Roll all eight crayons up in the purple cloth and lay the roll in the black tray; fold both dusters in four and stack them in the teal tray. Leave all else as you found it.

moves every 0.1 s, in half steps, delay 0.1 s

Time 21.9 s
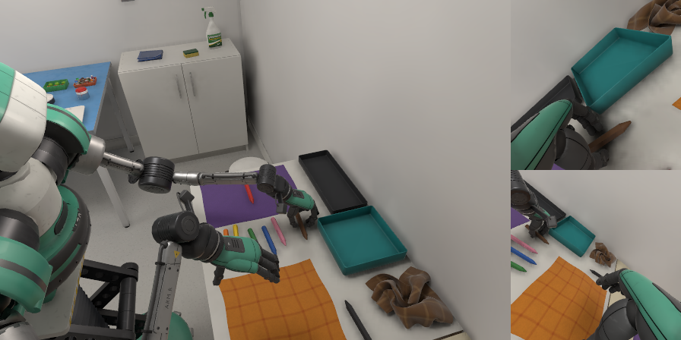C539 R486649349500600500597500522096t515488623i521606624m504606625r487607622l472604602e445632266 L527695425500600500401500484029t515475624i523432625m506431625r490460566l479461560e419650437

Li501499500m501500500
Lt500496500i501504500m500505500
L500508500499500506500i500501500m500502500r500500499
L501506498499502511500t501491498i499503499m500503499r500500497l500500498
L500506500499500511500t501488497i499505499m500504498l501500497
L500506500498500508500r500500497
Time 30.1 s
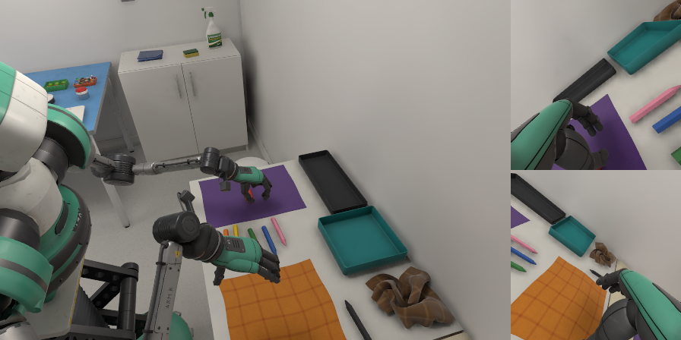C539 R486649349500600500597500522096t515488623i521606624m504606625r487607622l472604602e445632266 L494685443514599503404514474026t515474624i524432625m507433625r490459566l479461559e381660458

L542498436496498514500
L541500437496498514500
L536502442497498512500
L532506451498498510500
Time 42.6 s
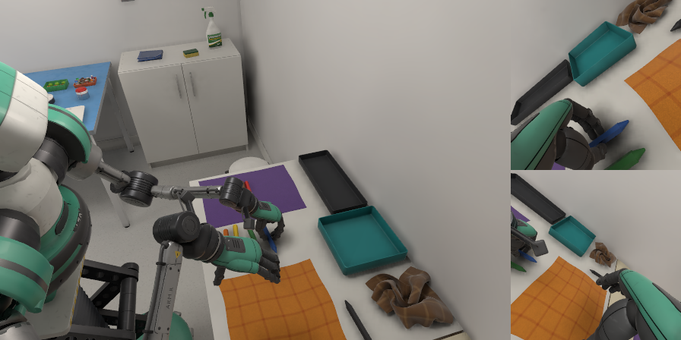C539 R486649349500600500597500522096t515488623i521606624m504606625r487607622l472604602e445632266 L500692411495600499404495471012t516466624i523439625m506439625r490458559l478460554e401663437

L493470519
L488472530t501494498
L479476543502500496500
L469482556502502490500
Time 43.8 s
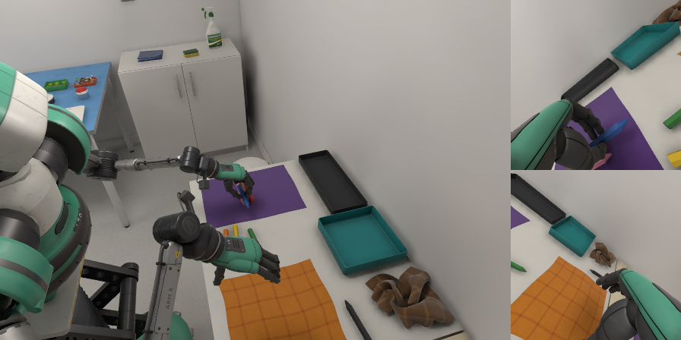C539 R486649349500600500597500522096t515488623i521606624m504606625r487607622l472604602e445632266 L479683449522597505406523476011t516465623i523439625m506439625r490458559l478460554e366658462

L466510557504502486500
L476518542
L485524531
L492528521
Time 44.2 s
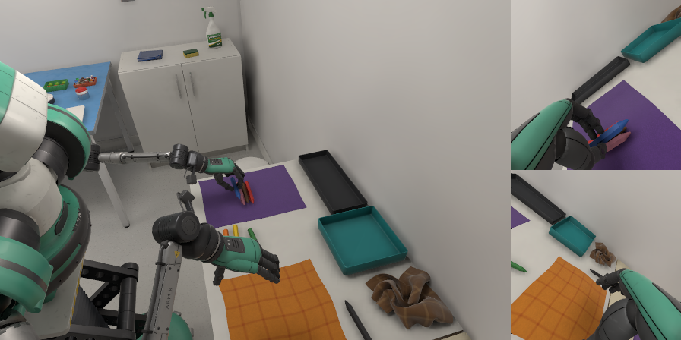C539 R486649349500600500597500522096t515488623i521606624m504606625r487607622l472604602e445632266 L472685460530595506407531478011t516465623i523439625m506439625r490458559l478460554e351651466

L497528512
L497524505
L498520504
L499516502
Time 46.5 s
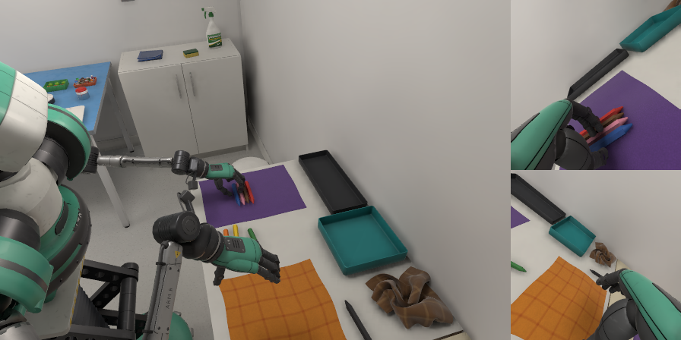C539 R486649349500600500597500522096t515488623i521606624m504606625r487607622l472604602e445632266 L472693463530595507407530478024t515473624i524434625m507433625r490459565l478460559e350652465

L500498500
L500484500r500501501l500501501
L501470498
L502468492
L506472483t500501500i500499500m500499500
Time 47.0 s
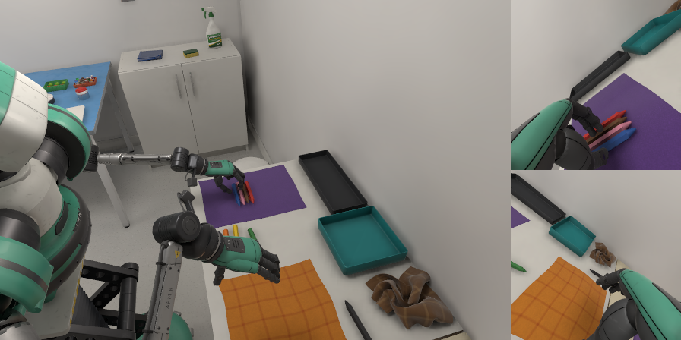C539 R486649349500600500597500522096t515488623i521606624m504606625r487607622l472604602e445632266 L472689463530595507407531478024t515473624i524434625m507433625r490460566l478461560e350651466

L514480467500498504500
L519486449498496510500i500499500
L523492438496496514500t500501500
L524496430496496514500
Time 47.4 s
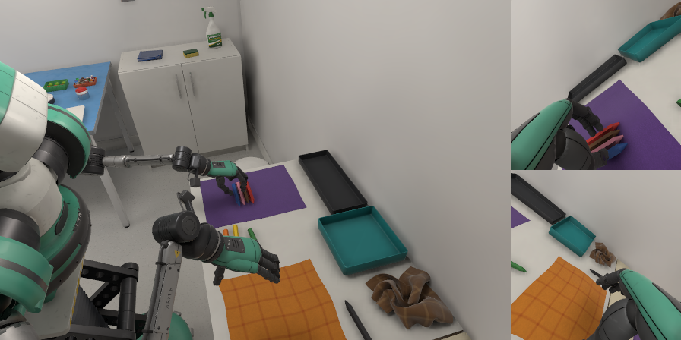C539 R486649349500600500597500522096t515488623i521606624m504606625r487607622l472604602e445632266 L475685454525597506406526476026t515474624i524433625m507433625r490460566l478461560e355654464

L526496426496494514500
L527496424494494513500
L529498425494496513500
L528498427496496514500
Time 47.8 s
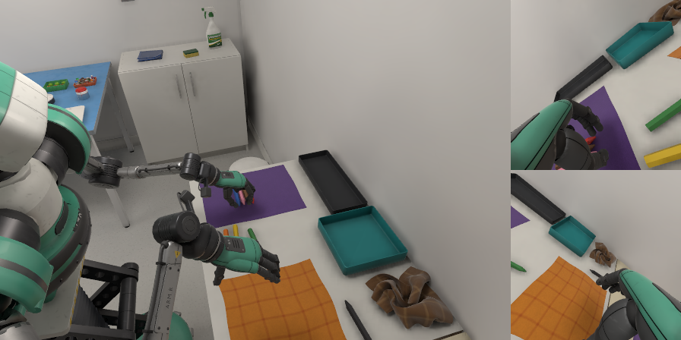C539 R486649349500600500597500522096t515488623i521606624m504606625r487607622l472604602e445632266 L480685438515599503405515471027t515474624i524433625m507433625r490460566l478461560e369661457

L526496426496496514500
L526496426496496514500
L524500431497494512500
L523506438497494512500
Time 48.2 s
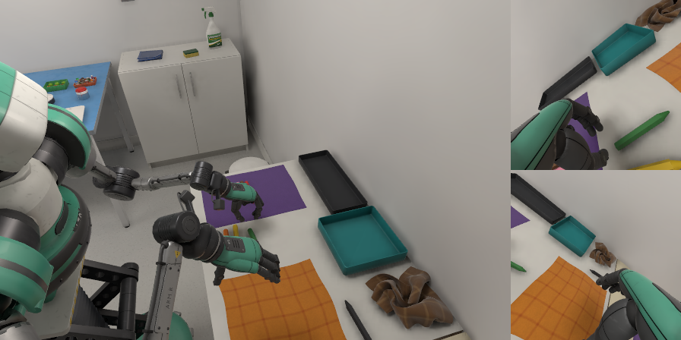C539 R486649349500600500597500522096t515488623i521606624m504606625r487607622l472604602e445632266 L486684422504600501405505468027t515474624i524433625m507433625r490460566l478461560e384665447

L518514449
L513520459499500502500e518500480
L509524471
L508524479
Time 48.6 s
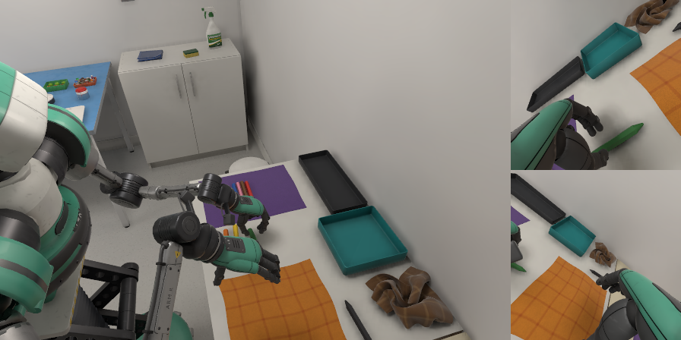C539 R486649349500600500597500522096t515488623i521606624m504606625r487607622l472604602e445632266 L489688411500600500406500466027t515474624i524433625m507433625r490460566l478461560e392666440

L504524486
L502522492
L500518496
L498516499
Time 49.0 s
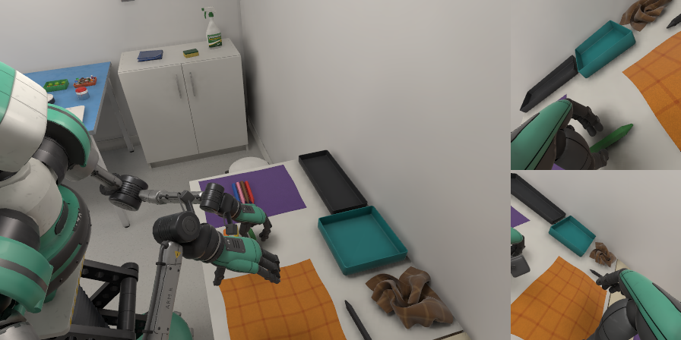C539 R486649349500600500597500522096t515488623i521606624m504606625r487607622l472604602e445632266 L490693409500600500406500466027t515474624i524433625m507433625r490460566l478461560e392667438

L498516499
L500514500
L500508500
hold
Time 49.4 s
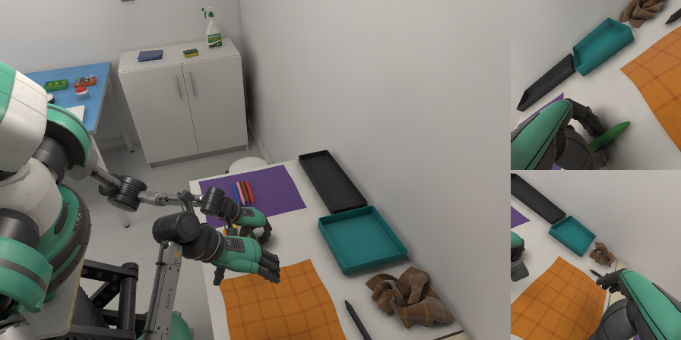C539 R486649349500600500597500522096t515488623i521606624m504606625r487607622l472604602e445632266 L490696409500600500406500466027t515475624i523433625m507433625r490460566l478461560e391667437

Li500499500
hold
Lt500498500i500502500m500502500
L500504500498500504500i500501500m500501500
L500504500497500505500t501494499i500503499m500503499r500500498l501499498
L500504500498500508500t501490498i500505499m499504499r500500497
L499502502498500508500t501490498i500505499m499505499l501499497
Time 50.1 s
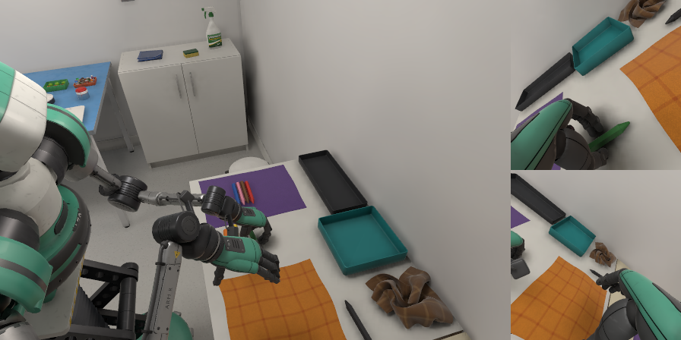C539 R486649349500600500597500522096t515488623i521606624m504606625r487607622l472604602e445632266 L490696409499600499406498466023t515472624i523434625m507434625r490460566l479461559e392667437

Li499504499r500500497l501500497
Lt500496499i499504500m500503499r500500497
Lt500496499m500503499r500500497l500500498
Lt500495499m500503499r500500497l500500498
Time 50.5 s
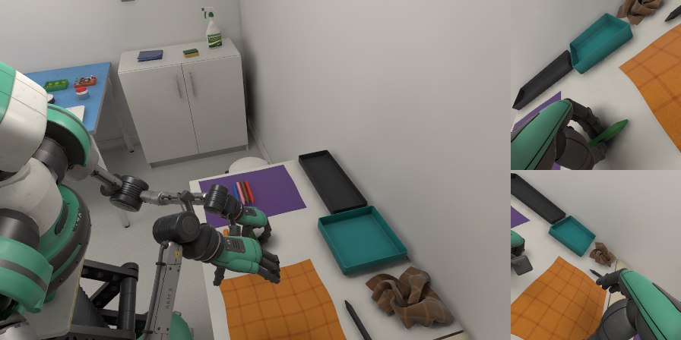C539 R486649349500600500597500522096t515488623i521606624m504606625r487607622l472604602e445632265 L490696409496600498406495466012t516465623i523437624m506438624r491460562l479461556e393667437

Lt500494499i500504499m500504499l500500498
Lr500499497l500499498
Lt500493498i500505499l500499498
Lm500504499
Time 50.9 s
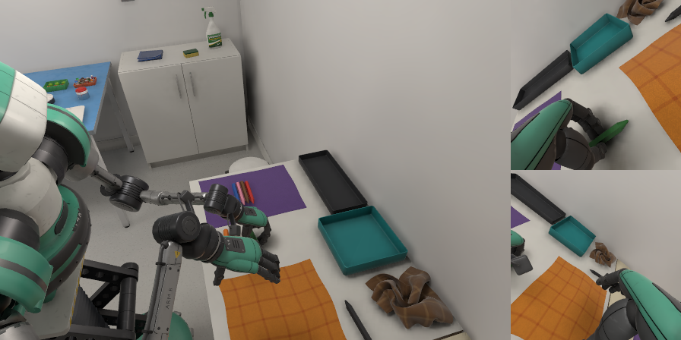C539 R486649349500600500597500522096t515488623i521606624m504606625r487607622l472604602e445632266 L490696409496600498406495466011t516465623i523438625m506439624r491460559l479460553e393667437

Lr499499499l500499499
Ll500499499
L498500499
L498492499i499505499r500499499
L499484502
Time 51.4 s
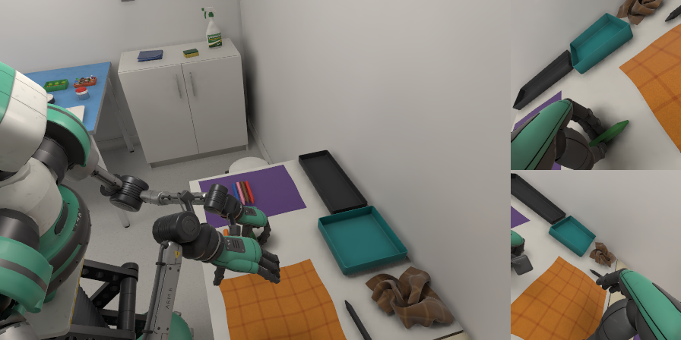C539 R486649349500600500597500522096t515488623i521606624m504606625r487607622l472604602e445632266 L490696409495600498406495466011t516465623i524439625m506439624r490459557l478459551e393667437

L500476504
L498474508t501492498m500504499r500499500
L497472512
L496470522t501494498i500504499m500503499
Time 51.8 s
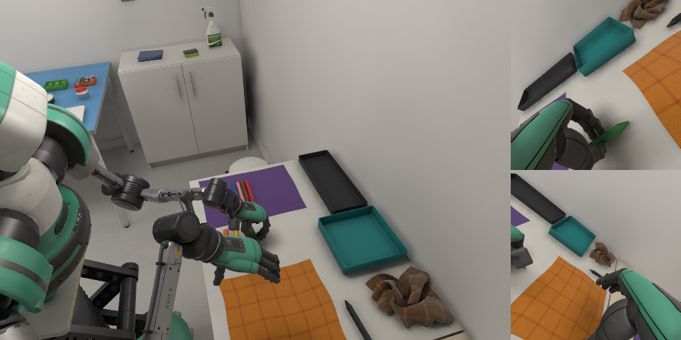C539 R486649349500600500597500522096t515488623i521606624m504606625r487607622l472604602e445632266 L490691410495600498406495466011t515465623i523439625m506439625r490458556l478458551e394666437

L494472532t500496499i500503499m500502499r500500501l500500501
L492476545500502500500
L491482560500504500500t500495499r500501502l501501502
L493488572501506498500
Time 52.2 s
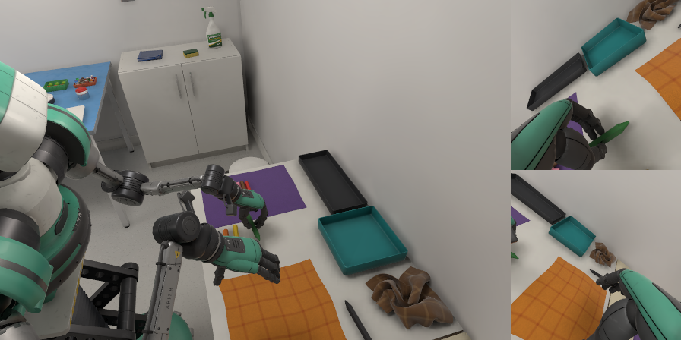C539 R486649349500600500597500522096t515488623i521606624m504606625r487607622l472604602e445632266 L488685418496600498406495467011t515466624i524440625m506440625r490457557l478458552e393665441

L492494582501506498500
L489494588502506496500e467484551
L489494588502506496500e467482551
L489494588501506498500
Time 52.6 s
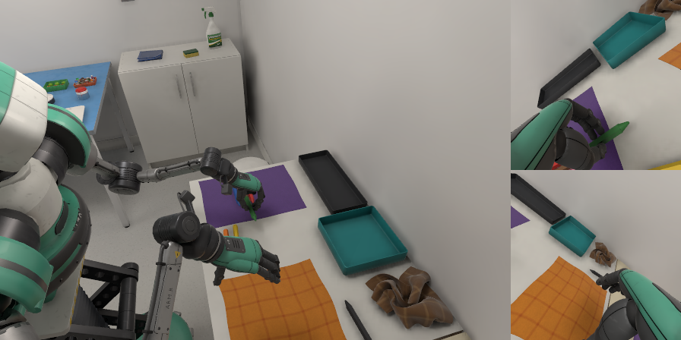C539 R486649349500600500597500522096t515488623i521606624m504606625r487607622l472604602e445632265 L486684436497600499404497472011t515465624i524440625m506440625r490458558l479459553e387663451

L491496589501504498500
L491498584502504496500
L490500577502506496500t501494498r500500501l500500501
L490506564
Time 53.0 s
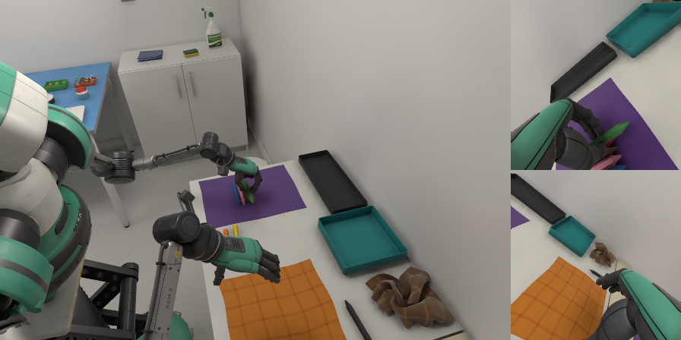C539 R486649349500600500597500522096t515488623i521606624m504606625r487607622l472604602e445632266 L484683455499600500403499475011t515465624i524440625m506440625r490458558l479459553e380659459

L493512548500502500500
L494518531m500503500
L498522519t501495499
L497522512
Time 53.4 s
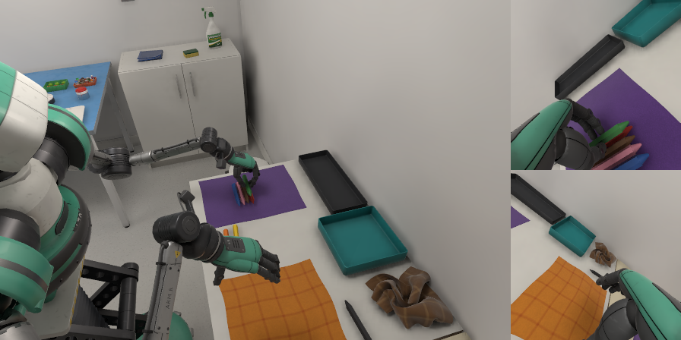C539 R486649349500600500597500522096t515488623i521606624m504606625r487607622l472604602e445632266 L483686464500600500403500477010t515465623i524439625m506439625r490458559l479459554e377657463

L497520507
L498518504
L500516500
L500512500t501494498i500504499
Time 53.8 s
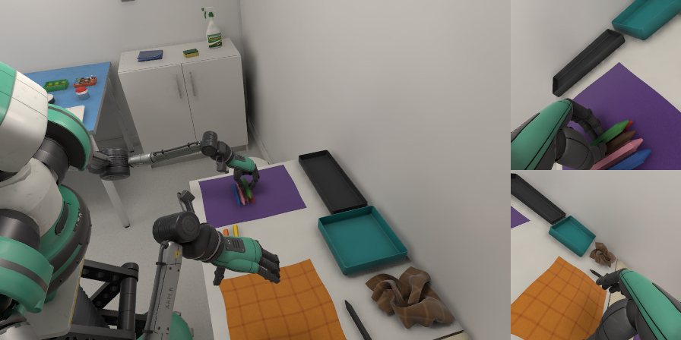C539 R486649349500600500597500522096t515488623i521606624m504606625r487607622l472604602e445632266 L483690466500600500403500477010t516465624i524440625m506440626r490458559l479459554e375657462

hold
hold
hold
hold
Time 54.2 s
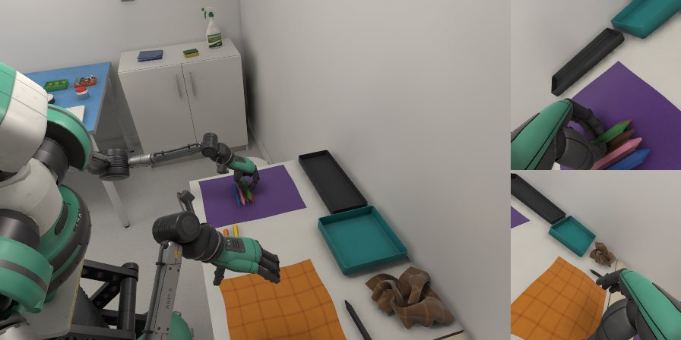C539 R486649349500600500597500522096t515488623i521606624m504606625r487607622l472604602e445632266 L483691466500600500403500477010t516465624i524440625m506440625r490458559l479459554e375657462

hold
Lt500497499i500501499m500502499
Lt500500501i500501500m500501500
Lt500501500i500499500m500499500
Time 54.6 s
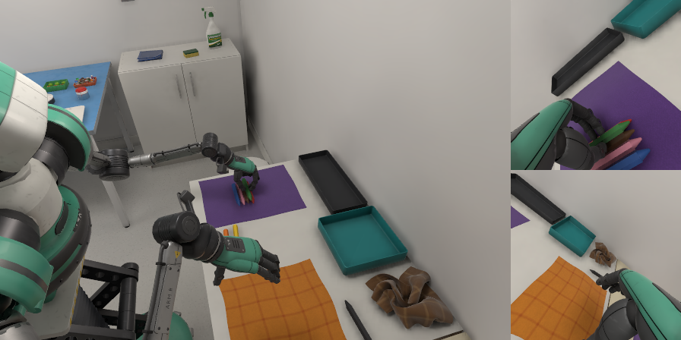C539 R486649349500600500597500522096t515488623i521606624m504606625r487607622l472604602e445633266 L483691466500600500403500477010t516465624i524440625m506440625r490458559l479459554e375657462

Lt500501500i500498500m500498500
Lt500502499i500497500m500497500
Lt500503500i500496500m500496500
Lt500504500m500496500
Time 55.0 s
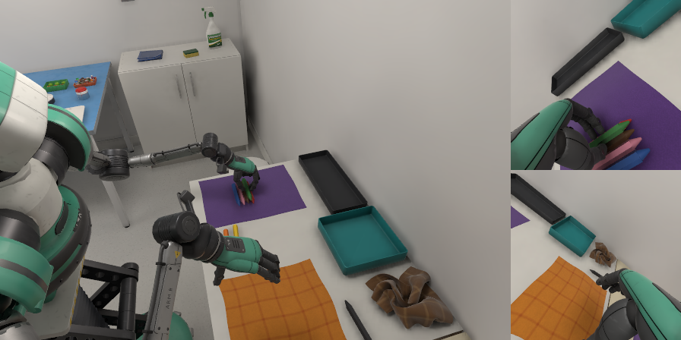C539 R486649349500600500597500522096t515488623i521606624m504606625r487607622l472604602e445633266 L483692466500600500403500477014t516467624i524438625m506438625r490458559l479459554e375657462

Li500498500m500497500r500500501l500500501
Li500499500r500500502l500500502
Lt499502500l500500503
Lr500500502l500500502
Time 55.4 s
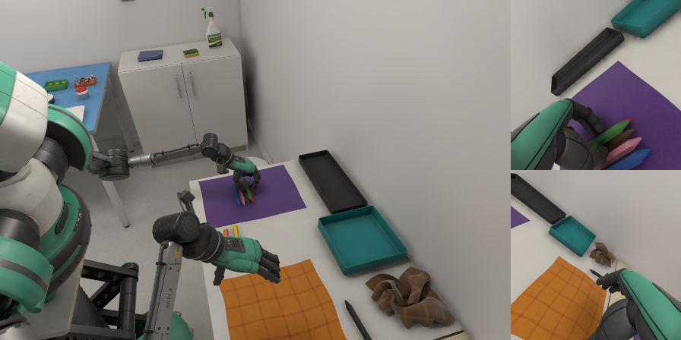C539 R486649349500600500597500522096t515488623i521606624m504606625r487607622l472604602e445632266 L483692466500600500403500477021t516470624i524435625m506434625r490458561l478460555e375657462

Lr500500502l500500502
Li499499501
Lr500500502
Ll500501501
L500494500r500500502
L498482499r500501501
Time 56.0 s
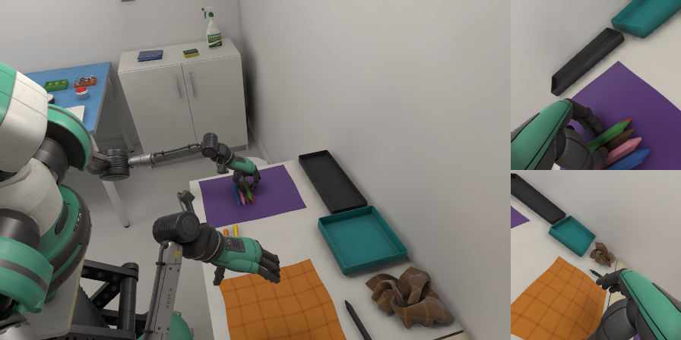C539 R486649349500600500597500522096t515488623i521606624m504606625r487607622l472604602e445632266 L483692466500600500403500477023t515472624i523434626m506434625r490458564l478460558e375657462

L498474495l501500501
L499474488r500501501
L498480477500502500500t500502501i500499500m500498500l501500501
L495486460
